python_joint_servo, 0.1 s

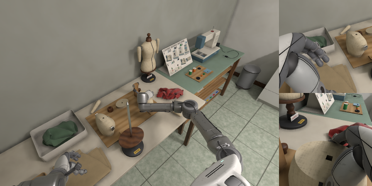R joints 71 45 -73 70 36 -91 144, 849 -378 85, 50 -9 -86, -3 -100 8, 104, tips 8 -14 131, 25 107 135, 7 110 135, -12 108 130. L joints 74 100 -45 107 -70 66 -138, 522 300 363, 0 -42 -91, -100 -1 0, 61, tips 12 -13 134, 25 -89 135, 7 -89 136, -11 -44 71. Torso joints 609. Base. Camera 116 278 1063, 56 -46 -69, -65 -76 -3
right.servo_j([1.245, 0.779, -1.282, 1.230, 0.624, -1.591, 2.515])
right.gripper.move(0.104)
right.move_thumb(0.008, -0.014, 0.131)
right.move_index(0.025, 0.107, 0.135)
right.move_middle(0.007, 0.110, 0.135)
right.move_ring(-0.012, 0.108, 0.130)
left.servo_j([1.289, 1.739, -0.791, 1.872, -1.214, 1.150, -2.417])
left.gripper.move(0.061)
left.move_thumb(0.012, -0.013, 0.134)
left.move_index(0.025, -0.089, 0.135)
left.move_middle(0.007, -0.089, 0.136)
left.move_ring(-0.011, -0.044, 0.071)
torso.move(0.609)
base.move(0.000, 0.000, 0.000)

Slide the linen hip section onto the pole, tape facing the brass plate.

right.servo_j([1.252, 0.780, -1.282, 1.232, 0.624, -1.599, 2.509])
right.gripper.move(0.091)
right.move_thumb(0.009, -0.005, 0.133)
right.move_index(0.024, 0.100, 0.136)
right.move_middle(0.007, 0.102, 0.136)
right.move_ring(-0.011, 0.102, 0.131)
left.move_thumb(0.013, -0.012, 0.133)
left.move_middle(0.006, -0.090, 0.135)
left.move_ring(-0.011, -0.044, 0.072)
